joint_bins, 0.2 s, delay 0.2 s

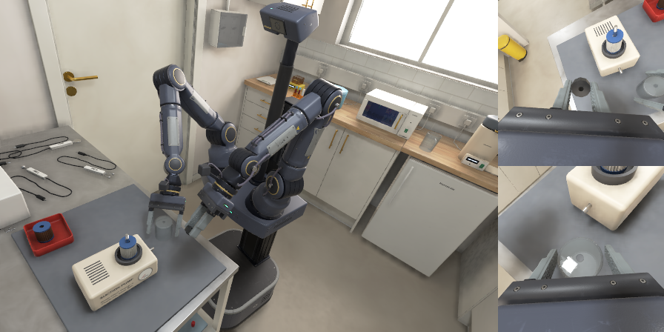R joints -10 45 20 114 40 -12 103, 478 77 41, 45 55 -70, 77 -63 0, 80. L joints -100 16 -101 123 -19 16 172, 472 234 203, 70 6 -71, -23 -92 -30, 31. Torso joints 492. Base. Camera 750 635 755, -62 -56 -55, -75 64 18

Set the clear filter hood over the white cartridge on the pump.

128 128 128 128 128 128 128 124 128 128 128 128 128 128 128 0 128 128 128 128
